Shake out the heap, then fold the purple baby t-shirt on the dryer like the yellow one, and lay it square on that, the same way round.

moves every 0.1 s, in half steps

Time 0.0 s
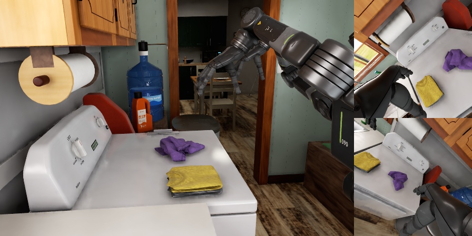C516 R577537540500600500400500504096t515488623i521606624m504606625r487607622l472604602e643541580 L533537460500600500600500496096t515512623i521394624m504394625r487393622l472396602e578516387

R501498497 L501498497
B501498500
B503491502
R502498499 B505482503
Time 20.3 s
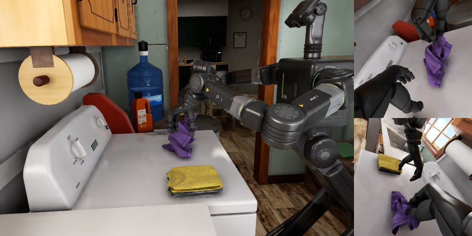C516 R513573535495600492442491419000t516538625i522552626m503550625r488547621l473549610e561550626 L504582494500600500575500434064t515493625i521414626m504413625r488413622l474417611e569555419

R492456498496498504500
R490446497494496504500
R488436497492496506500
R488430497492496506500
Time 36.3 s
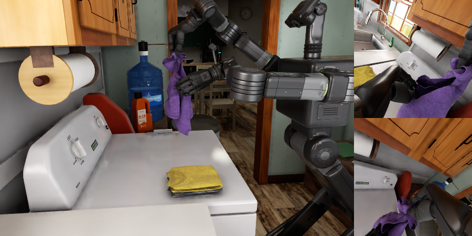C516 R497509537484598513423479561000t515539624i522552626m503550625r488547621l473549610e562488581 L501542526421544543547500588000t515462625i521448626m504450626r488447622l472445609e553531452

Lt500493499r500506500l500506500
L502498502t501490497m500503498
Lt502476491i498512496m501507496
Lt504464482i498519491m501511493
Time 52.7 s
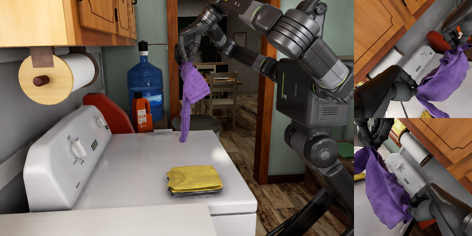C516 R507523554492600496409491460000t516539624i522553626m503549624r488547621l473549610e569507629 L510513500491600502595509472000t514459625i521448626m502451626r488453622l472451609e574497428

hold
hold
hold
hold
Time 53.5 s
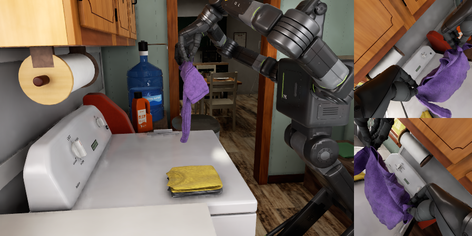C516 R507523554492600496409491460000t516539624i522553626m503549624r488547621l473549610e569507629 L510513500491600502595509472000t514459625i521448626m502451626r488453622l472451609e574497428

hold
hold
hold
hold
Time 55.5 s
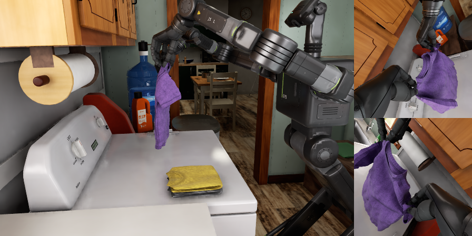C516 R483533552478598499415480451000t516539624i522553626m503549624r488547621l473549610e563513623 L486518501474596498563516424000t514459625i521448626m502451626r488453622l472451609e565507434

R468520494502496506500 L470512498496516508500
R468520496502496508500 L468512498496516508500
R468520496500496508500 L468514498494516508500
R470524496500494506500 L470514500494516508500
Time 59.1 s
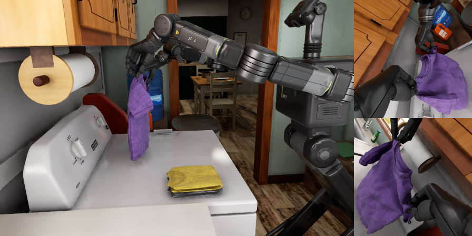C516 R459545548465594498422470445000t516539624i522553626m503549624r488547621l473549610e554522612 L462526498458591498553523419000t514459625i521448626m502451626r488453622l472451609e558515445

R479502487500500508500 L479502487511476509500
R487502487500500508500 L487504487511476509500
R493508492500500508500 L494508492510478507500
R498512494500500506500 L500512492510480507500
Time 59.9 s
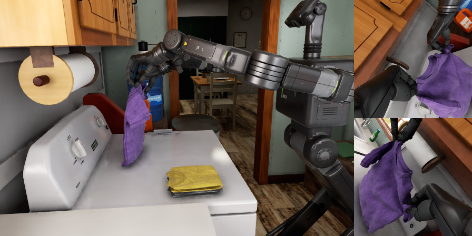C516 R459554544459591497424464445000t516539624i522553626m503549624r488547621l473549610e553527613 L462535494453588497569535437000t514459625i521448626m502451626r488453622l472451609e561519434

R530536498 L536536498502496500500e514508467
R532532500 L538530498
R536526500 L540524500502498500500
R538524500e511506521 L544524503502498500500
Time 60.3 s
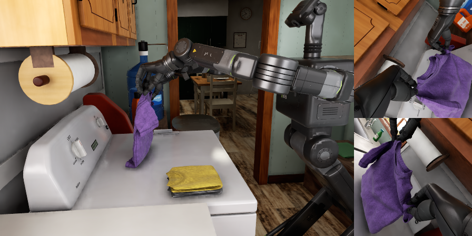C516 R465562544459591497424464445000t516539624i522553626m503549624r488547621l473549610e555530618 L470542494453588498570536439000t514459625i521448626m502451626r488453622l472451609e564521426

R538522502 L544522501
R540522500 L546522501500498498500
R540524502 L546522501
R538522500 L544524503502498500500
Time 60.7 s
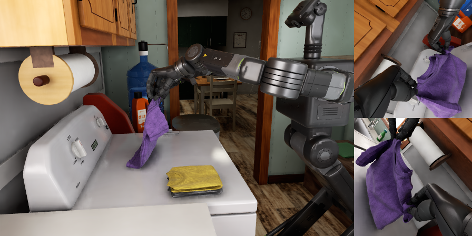C516 R473567545459591497424464445000t516539624i522553626m503549624r488547621l473549610e558532623 L480548495453588497571536440000t514459625i521448626m502451626r488453622l472451609e568523420

R538522500 L542524503502498500500
R540522500 L542522501500498500500e513506481
R540522502 L544522501500498500500i497523489e513502483
R540522502 L546524503
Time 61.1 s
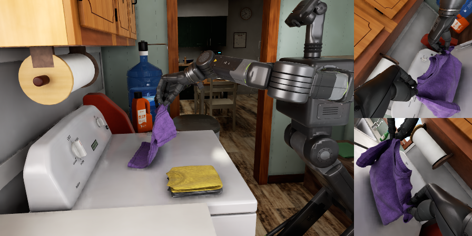C516 R481572545459591497424464445000t516539624i522553626m503549624r488547621l473549610e561535627 L488553495452588497572537441000t515459625i522448626m502451626r488453622l472451609e571525416

R540524502 L544524503500498498500
R540520500 L542522501
R540522500 L542522501502498500500
R540522500 L544524501
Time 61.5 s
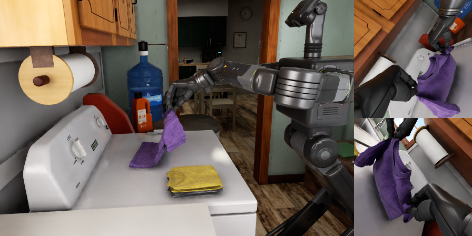C516 R489577545459591497424464445000t516539624i522553626m503549624r488547621l473549610e563538630 L497558495453588497573537442000t515459625i522448626m502451626r488453622l472451609e573528412

R540522500e509508511 L544524503502498500500
R538522500 L542524501
R538524502 L542524503500498500500
R538526502 L540524500500498500500
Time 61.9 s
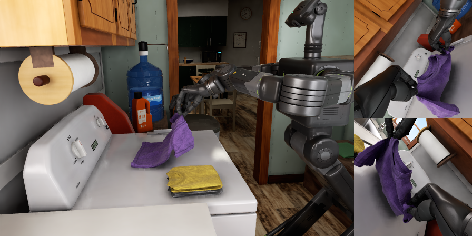C516 R497583546459591497424464445000t516539624i522553626m503549624r488547621l473549610e566541633 L506564496453588497573538444000t515459625i522448626m502451626r488453622l472451609e575532410

R538524500 L542526503502498500500
R538524500 L542526501502496498500e506512494
R536524500 L540526500e506512492
R536526500 L538526500502498500500e506514496
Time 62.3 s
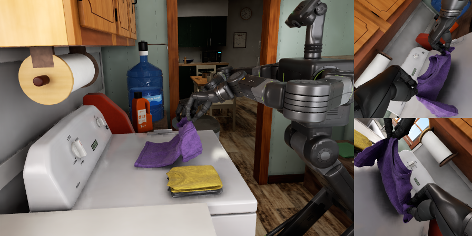C516 R505588546459591497424464445000t516539624i522553626m503549624r488547621l473549610e568545635 L514570496453588497575538446000t515459625i522448626m502451626r488453622l472451609e577535408

R534524502 L538526502502498500500
R530520502 L534522502500498500500
R524516501 L526518500500498500500
R516510501 L518512501
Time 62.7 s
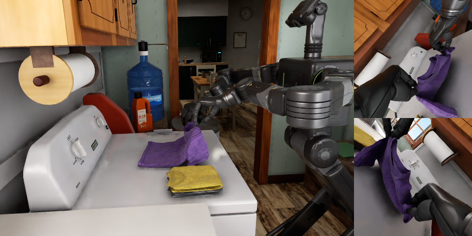C516 R510593546459591497424465445000t516539624i522553626m503549624r488547621l473549610e570548637 L520575496453588497575539447000t515459625i522448626m502452626r488453622l472451609e578539407

R510504499 L510504501
L506500500
hold
hold
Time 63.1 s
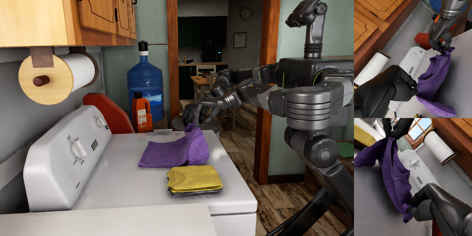C516 R511593546459591497424465445000t516539624i522553626m503549624r488547621l473549610e570549637 L521575496453588497576539447000t515459625i522448626m502451626r488453622l472451609e578539407

hold
hold
L500498500
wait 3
R502498500
hold
hold
R502500502 L504502502500498500500
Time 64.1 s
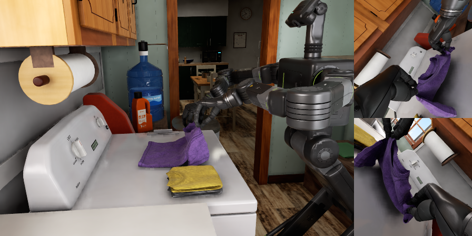C516 R511593546459591497424465445000t516539624i522553626m503549624r488547621l473549610e570548637 L521575496453588497576539447000t515459625i522448626m502451626r488453622l472451609e578539407

R504504506500498500500 L504506506
R503506510 L503510510502498500500
R505508512502498500500 L505512514
R505510514502496500500 L507516516502496500500
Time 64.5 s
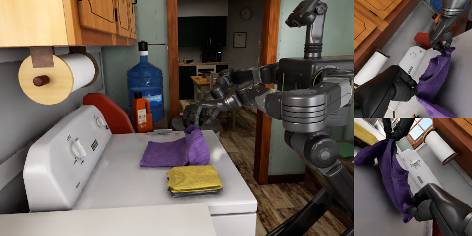C516 R511595548460591497425465444000t516539624i522553626m503549624r488547621l473549610e572549638 L521578499453588497576539449000t515459625i522448626m502451626r488453622l472451609e576541408

R505510514502496500500 L507518518502496500500
R505510516502496500500 L509518519502496500500
R505510518502496500500 L509516521502496502500
R505508518502496500500 L511514523502496500500e481510523
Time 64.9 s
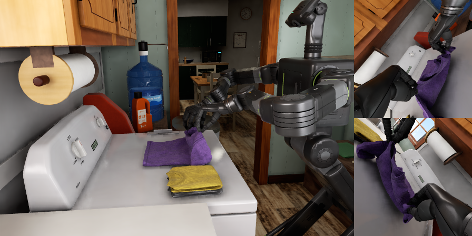C516 R512598552460591497427466441000t516539624i522553626m503549624r488547621l473549610e575549641 L523582503453588497578540452000t515459625i522448626m502451626r488453622l472451609e573545413

R505508518502496500500 L509514523502496500500
R505508516 L509514521
R505508516502498500500 L511516519502498500500
R505508514502496500500 L511514517502496500500
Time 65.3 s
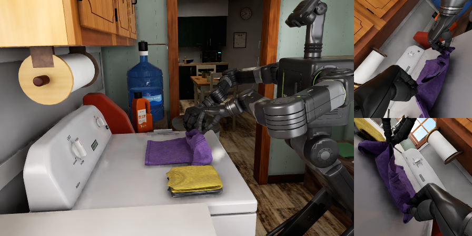C516 R513600556460591498428467439000t516539624i522553626m503549624r488547621l473549610e578549644 L524586508453588497579541454000t515459625i522448626m502451626r488453622l472451609e569548417

R505508512502496500500 L513516517
R503508510502496500500 L513518515502498500500
R503508510502496500500 L513518515502498500500
R506508508502496500500 L513518511
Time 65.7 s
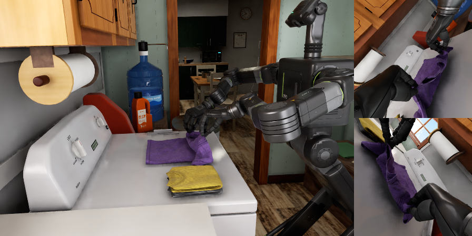C516 R513602558460591497430467437000t516539624i522553626m503549624r488547621l473549610e581549645 L527590511453588497580541456000t515459625i522448626m502451626r488453622l472451609e567552421

R506506506 L513520511502498500500
R506506506502496500500 L513520509e495516516
R506506504e506494504 L514518507500498502500e493512514
R504504504e502494502 L512512505500498502500
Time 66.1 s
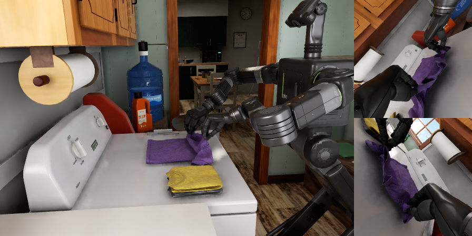C516 R514604560460592498431468435000t516539624i522553626m503549624r488547621l473549610e582548646 L529594513453588497580542457000t515459625i522448626m502451626r488453622l472451609e566556424

R502500500500498502500 L508508502500498500500
R502500500
hold
L502498498
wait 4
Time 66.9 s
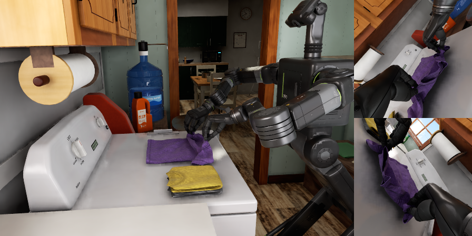C516 R514604560459591497432468434000t516539624i522553626m503549624r488547621l473549610e583548647 L530595514453588497581541458000t515459625i522448626m502451626r488453622l472451609e566557425

R502498498502498498500 L504502498
R504500496 L508506496500500498500
R504502496502496496500 L512510495500502496500
R504502496502496494500 L516514495500502496500
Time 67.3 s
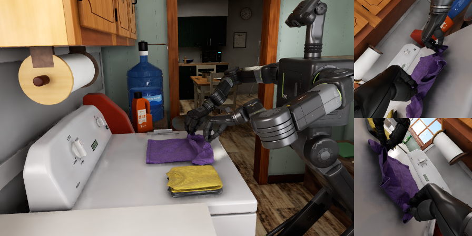C516 R514605560461592498433470432000t516539624i522553626m503549624r488547621l473549610e582548646 L531597513455589497581540457000t515459625i522448626m502451626r488453622l472451609e566558425

R504502496502494494500 L518516493500502496500
R506504496502494494500 L518518493498504496500
R506504496502494494500 L519520491498504496500
R504504496502494494500 L519520491498502494500
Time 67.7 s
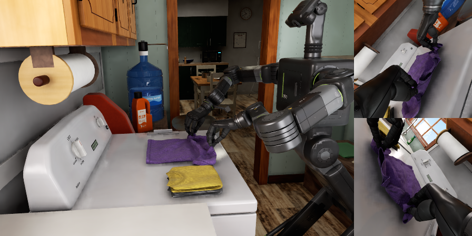C516 R515606559466594497434474429000t516539624i522553626m503549624r488547621l473549610e581546646 L535602512457590497581537455000t515459625i522448626m502451626r488453622l472451609e568560423

R504506496502494496500 L517518491498502494500
R504506496504494496500 L517518491500504494500
R506506496504494496500 L517518489500504496500e509500487
R506504496502494498500 L515516489498502496500
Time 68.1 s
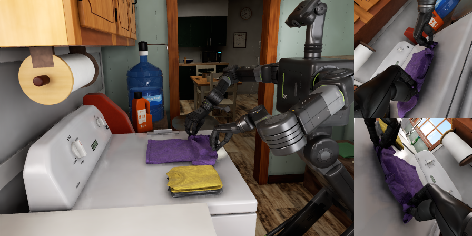C516 R516608559468595498437478426000t516539624i522553626m503549624r488547621l473549610e580545645 L539606510461592498582534453000t515459625i522448626m502451626r488453622l472451609e570561421

R504502496500494498500 L511512491498502496500
R502500498 L508508494
R502500498 L504504496
R502500498502500500500
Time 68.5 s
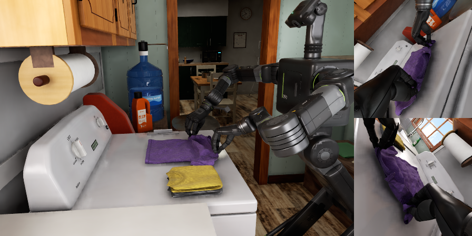C516 R517608559469595498438478424000t516539624i522553626m503549624r488547621l473549610e580544645 L540608509462593497582532452000t515459625i522448626m502451626r488453622l472451609e571561420

hold
hold
hold
Rt504534482m502492496r500501500l500501500 Lt505464480i497522489m503511494
R502498500t502521490i498491496m501501499r499508501l498508501 Lt503478489i498511495m502502497r500496500l498494501
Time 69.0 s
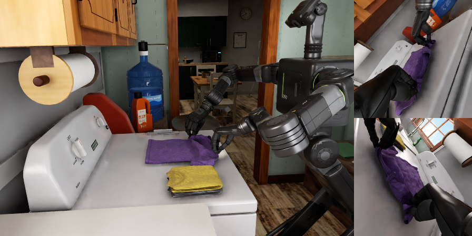C516 R517608559469595498438478424000t517539624i522553626m504550625r488548621l473549610e580544645 L540608509462593497582532452000t515458625i522448626m505451626r488453622l472451609e571561419

Rt499496499i499508499m500515501r499520502l497516501 Lt501504498i499491500m500486500r499477502l498482501
Rt498480501i499518500m499520501r499521501l500523500 Lt500522500i499479499m499475501r499477500l500475500
Rt499476501i499520499m500517500r501520500l501518499 Lt501525501i499479499m500478500r501484500l501483499
Rt500483500i499515499m500513500r501510499 Lr501492498
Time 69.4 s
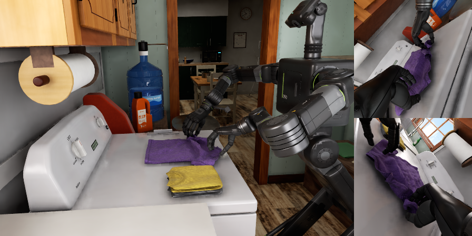C516 R517608559469595498438479424035t515521625i521572626m504570625r487573623l472573610e580544645 L540608509462593497582532452036t515478624i521427625m504427626r488430622l471427610e571561419

Rt500494500i500506499m500507500r501505499l501505499 Lt500506500i500496500m500497499r500495499l501495499
Rt500499500i500501500m500503500
R502498498t500501500 Lr500498500
Ri500499500
hold
hold
L502498498
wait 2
R502498500 L502498498
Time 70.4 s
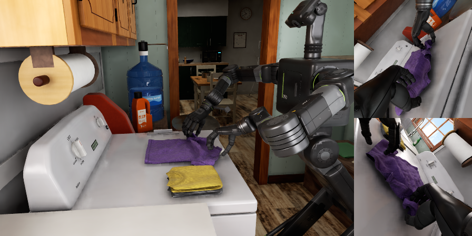C516 R517608559469595498438479424040t515519624i521574625m504575625r488575622l472576609e580544645 L540608509462593497582532452041t515481624i521426625m504425625r488425621l472423609e571561419

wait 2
R502496498
L502498498
hold
R502498500
hold
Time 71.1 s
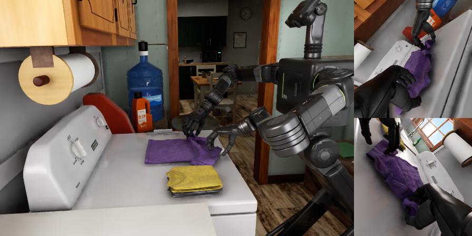C516 R517608559469595498438479424040t515519624i521574625m504575625r488575622l472577609e580544645 L540608509462593497582532452041t515481624i521426625m504425625r488425621l472423609e571561419

hold
L502498498
hold
R502490500 L502492498500502498500
R502478502500498498500 L504480496500502496500
R502464504500496496500 L504466494498504494500
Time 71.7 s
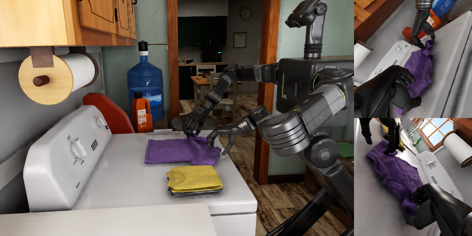C516 R517606559470595498439479424040t515519624i521574625m504575625r488575622l472577609e580543646 L540606509464593498582531451041t515481624i521426625m504425625r488425621l472423609e571560419

R504454506502496494500 L504454492498506492500
R504450508502494492500e504456502 L503452488499510490500
R501452510503490490500 L501452484499514490500
R501456512503488490500 L497458480497518490500
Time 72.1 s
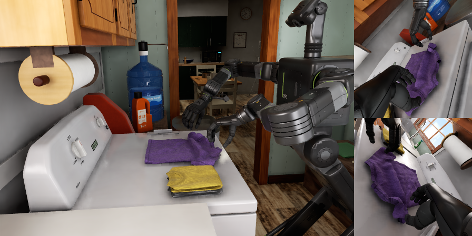C516 R517597561475597498441483421040t515519624i521574625m504575625r488575622l472577609e582534647 L541597507470595499580525445041t515481624i521426625m504425625r488425621l472423609e573550414

R503460512503486490500 L495460476497522488500
R503460514503486490500 L492460471497524488500
R503462516503486490500 L488462467497524488500
R503464516503484488500 L486464465497524488500
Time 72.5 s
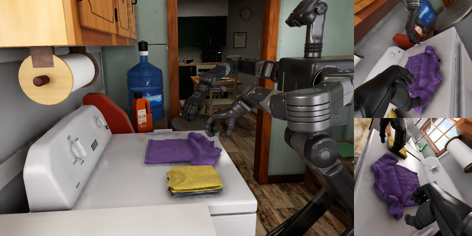C516 R518589565482598498449489415040t515519624i521574625m504575625r488575622l472577609e584529648 L539589501478598500571516432041t515481624i521426625m504425625r488425621l472423609e579539406

R503466516503484488500 L484466461497524486500e536452470
R503470518503486490500 L481470457497524486500e534460474
R503472520503486490500 L475472452499522488500e531472478
R503476520503484490500 L475476448499522488500
